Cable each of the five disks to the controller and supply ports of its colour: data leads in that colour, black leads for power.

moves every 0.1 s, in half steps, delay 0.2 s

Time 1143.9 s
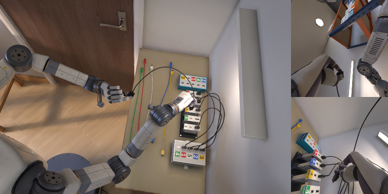C566 R566748351575566501538455581000t505546622i521542623m508553627r490543557l478542551e475766277 L491715346598483498513562577000t515460624i516440625m507455563r490457556l478458551e374704380

R542546458518530476500t511506499m498491496e454526507
R542558458514522482500t510509498i499498499m498491495r500499502e478518487
R534558467510512487500t510510497i498497499m498490495e489512483
R519550482506506493500t510512497e491508488
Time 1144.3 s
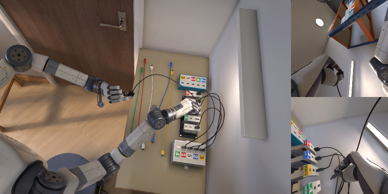C566 R574756343585553493544438565000t506544623i523544624m507553628r490542560l479541554e465772278 L491715346598483498513563577000t515460624i516440625m507455563r490457556l478458551e373704381

R506532493t510513496i499497498m499489494e495504493
R501516497t511514496i499495498e500502496
Rt511515495m499488493
Rt511516495i498495498r499501499l500500499
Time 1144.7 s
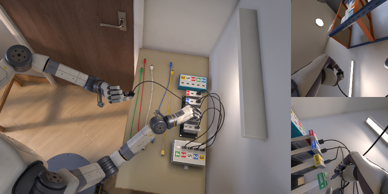C566 R577763341586550492544435562000t506544623i523544623m507553627r490541560l479541554e464773276 L491715346598483498513563577000t515460624i516440625m507455563r490457556l478458551e373704381

Rt511516494m498487493
Rt511517493i497494497m498486492
Rt511518493r500500499
Rt511519493m497485492l500501499
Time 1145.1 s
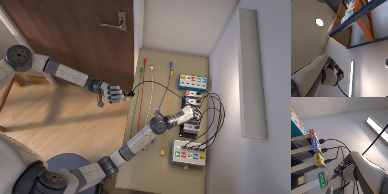C566 R577763341586550492544435562000t506545622i523544623m508554627r490542559l478541553e464773276 L491715346598483498513563577000t515460624i516440625m507455563r490457556l478458551e373704381

Rt511520492i497494497r500500499
Rt511521491m498484491r500501499
Rt511520492r500501498l501500499
Rt509512496i498497499m502488494
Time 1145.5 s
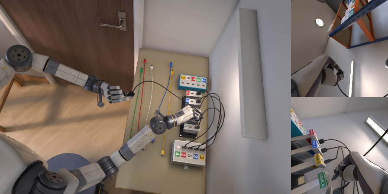C566 R577763341586550492544435562000t507546622i524543623m503554628r490542558l478541553e464773276 L491715346598483498513562577000t515460624i516440625m507455563r490457556l478458551e373704381

Rl500500499
Rt509512496
Ri497496498m498486493
Rt509513496i497495498
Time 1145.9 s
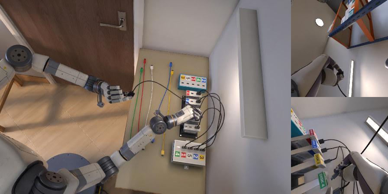C566 R577763341586550492544435562000t507546622i524544624m506555628r490543557l478541551e464773276 L491715346598483498513563577000t515460624i516440625m507455563r490457556l478458551e373704381

Rt509514495
hold
Ri497494497m499486492
Rt509515494
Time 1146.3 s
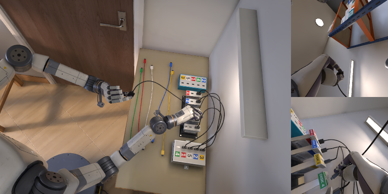C566 R577763341586550492544435562000t507546623i524545624m506554628r490543556l478541551e464773276 L491715346598483498513563577000t515460624i516440625m507455563r490457556l478458551e373704381

Rm499485492
Rt510516494
Ri497493497
Lt500492497
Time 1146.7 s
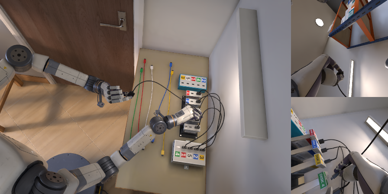C566 R577763341586550492544435562000t507546622i524545624m509554628r490543556l478541551e464773276 L491715346598483498513563577000t515460624i516440625m507455563r490457556l478458551e373704381

Rt510517494
Rt510518493
Rm495484491
R495488504500502500500t510519492i496493496 L501490502495500504500
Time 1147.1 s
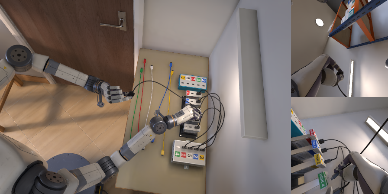C566 R577763341586550492544435562000t507546623i524544624m510554628r490543556l478541551e464773276 L491715346598483498513563577000t515460624i516440625m507455563r490457556l478458551e373704381

R487474510i496492496 L500478506486502508500
R467468521497506499500t510520492e494498513 L500464511475504514500
R447474536497510499500t511520492e490500513 L501456513468506517500
R435486547496512500500e491500514 L504448516464506518500
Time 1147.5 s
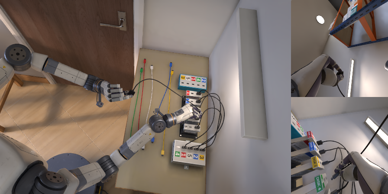C566 R574759343586550490545435561000t506547622i522545624m510554628r490543556l478541551e464773278 L491711347599488498510570571000t515460624i516440625m507455563r490457556l478458551e372703381

R430496551496512500500e495498515 L507446517462506519500
R431506555493510505500e501494514 L508446521460506518500
R434514556492508507500e508488516 L510448520457506517500
R436518557491504510500t511522490i497489495m495482490e512484519 L511450522457504517500
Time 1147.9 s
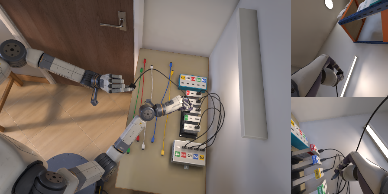C566 R560758352584550481550438560000t506547622i522545624m510554628r490543556l478541551e462772281 L492701350600500495502587550000t515460624i516440625m507455563r490457556l478458551e370697383

R439524558492502512500t512523490e513482523 L513450523458504514500
R441526559492502514500t512523489e515480528 L516450526458502512500
R441528559492502512500m497481489e516478530 L521454526457498510500
R441528559493502509500e513474534 L526456528458496508500
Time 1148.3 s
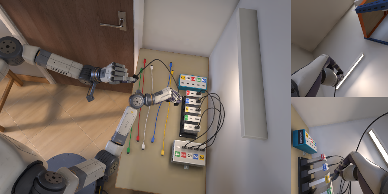C566 R548763364580555476556445562000t506548622i522543623m507555628r490543556l478541551e465769285 L495691355599509491494597522000t515460624i516440625m507455563r490457556l478458551e369695383

R443530559494502507500e510472537 L529458530457494506500
R445536558495500504500t511522490e497476542 L533462534458492501500
R449540556494500502500 L535466536459488499500t501491496i502510496
R453552550t511517493i498494497m498483491r500501499 L542470537462484496500t501488495i502513495
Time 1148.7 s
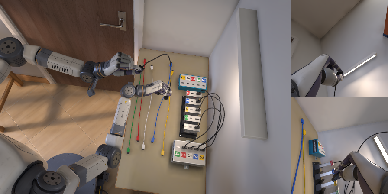C566 R536769376577558473559450563000t506548622i522543623m507555628r490543556l478541551e467764293 L501683361599510491489599492000t515460624i516440625m507455563r490457556l478458551e372696382

R461564543497502503500t510510497i499497499m499487493l500501499 L548474539462480491500t502486495i503514495e552514467
R471572531t509508498i499498500m498488494 L549482539468476489500t502484494i503516494e558514460
R484574519t509510497i499498499m497487493 L550488534473474487500t502482493i503518493
R491564510t509509497i499498499m497488494 L541494527480478488500t503481492i503519492
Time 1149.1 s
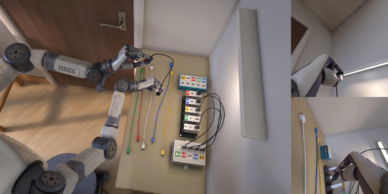C566 R528781385576558470561453564000t507547622i523543623m508555628r490544556l478542551e461761301 L510677369600505501496594466000t515459624i517441625m507455563r490457556l478458551e381699375

R495548504 L531498520486482491500
R498528501 L518498512493488494500i502518492
Rt509511497i498495498m500487493 Lt502489496i498512495
R500502500 Lt502493498i498507497m500500499
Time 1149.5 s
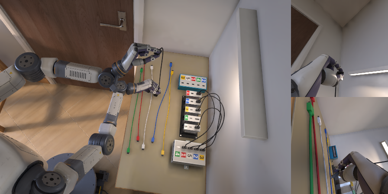C566 R527792386576558471561453564000t507546623i524546624m506554628r490544556l478542550e458760304 L517676373599499513506590456000t515459623i519441625m507455563r490457556l478458551e390702368

Rt509512496
Ri497494497
Rt509513495m497487493 L500500500
hold
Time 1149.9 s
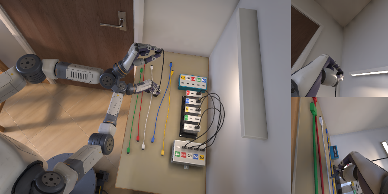C566 R527792386576558471561453564000t507546623i524546624m509554628r490544556l478542550e458760304 L517676374599499514507590456000t515460624i516440625m507455562r490457556l478458551e390702367

Rt510514495i498493497
Rm497486493
R502500499t510513496m497487493l501499501
R506500498t509503499i500502500m498495495r500499502
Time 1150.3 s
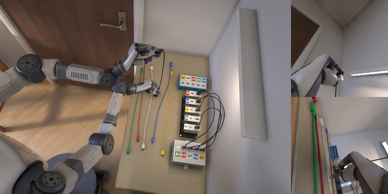C566 R527792386576558471561453564000t507546622i524546624m509554628r490544556l478542550e458760304 L517676374599499514507590456000t516460624i516440625m507455562r490457556l478458551e390702367

R507500497t508487502i501514502m499508498r500499505l501499504
Rt508479502i500522502m499515498r500497509l501498507
R500502500498498501500t507477502i500520501m499513499l501498507
R497508499493494505500t507477502i499512500
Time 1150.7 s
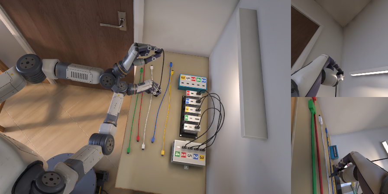C566 R528791386576558471561453564003t510541622i525558626m507561626r490542561l478541555e459760303 L517676374599499514507590456000t516460624i516440625m507455562r490457556l478458551e390702367

R497510499489490511500t509479501i499504499r500500503l500500502
R497512499483486517500t511481502l500500501
R498512501480482521500t512484502
R496508501479480523500t513488502
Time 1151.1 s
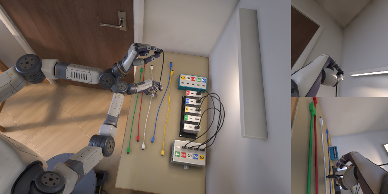C566 R528790386575560471559461570031t509523622i524569625m507569626r490540566l479539559e460761301 L517676373599499514507590456000t516460624i516440625m507455562r490457556l478458551e390702367

R497498503481478522500t502503501
R493492503481478522500t496510500
R493490503480478521500t495510500
R491488505480480521500t497506500
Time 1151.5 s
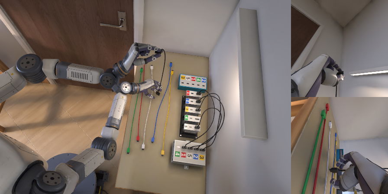C566 R526791386568568473552480583036t518518625i523569625m507569626r490540567l479539560e462763298 L517676374599499514507590456000t516460624i516440625m507455562r490457556l478458551e390702367

R491490505481482518500
R488486507486484514500e517488504
R489488504491490510500t499501500e518488502
R493490503
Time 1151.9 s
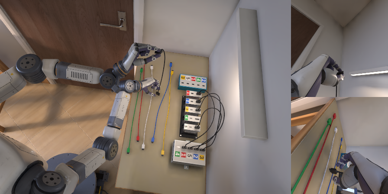C566 R524789387563572472542497591031t516524624i523569625m507569626r490540567l479539560e464761299 L517676374599499514507590456000t516460624i516440625m507455562r490457556l478458551e390702367

hold
hold
hold
Lt499491497i501508498m500500501
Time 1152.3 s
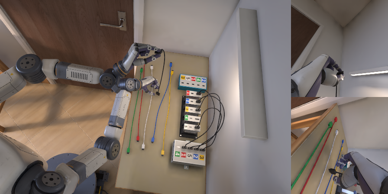C566 R523788388562573472541500591030t515524624i523569625m507569626r490540567l479539560e465760299 L517676374599499514507590456000t516460624i516440625m507455562r490457556l478458551e390702367

hold
hold
hold
hold
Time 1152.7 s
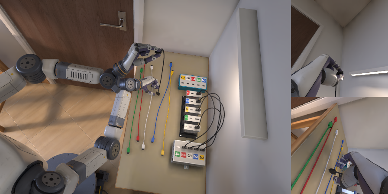C566 R523788388562573472541500591030t515524624i523569625m507569626r490540567l479539560e465760299 L517676374599499514507590456000t515459624i516440625m507455563r490457556l478458551e390702367

hold
hold
hold
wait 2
R505506502500506500500t500505500i500496500m500494499
